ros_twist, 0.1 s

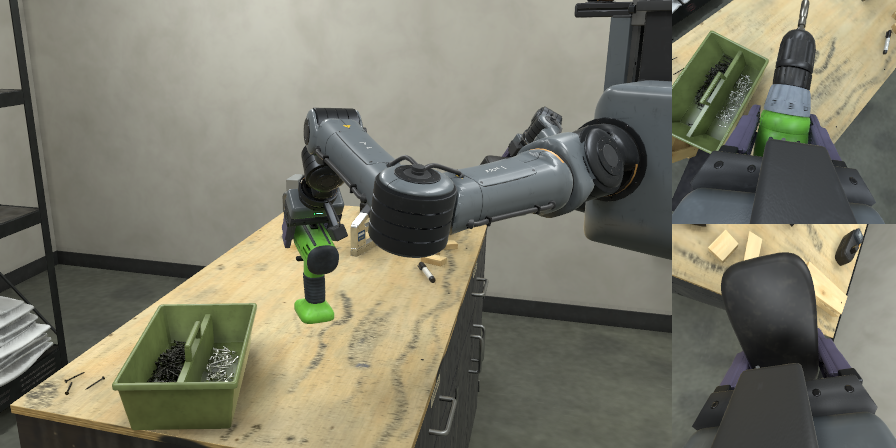R 690 -537 263, 57 -2 -82, 75 -39 53, 77. L 485 412 322, 56 -25 -79, -40 -91 0, 65. Base. Camera -467 1173 712, 72 -63 -29, -66 -75 -1

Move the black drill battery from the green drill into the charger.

right_twist: {linear: {x: 0.000, y: 0.000, z: 0.000}, angular: {x: 0.00, y: 0.00, z: 0.00}}
right_gripper: {position: 0.067}
left_twist: {linear: {x: 0.000, y: 0.000, z: 0.000}, angular: {x: 0.00, y: 0.00, z: 0.00}}
left_gripper: {position: 0.055}
cmd_vel: {linear: {x: 0.152, y: -0.267}, angular: {z: 0.32}}
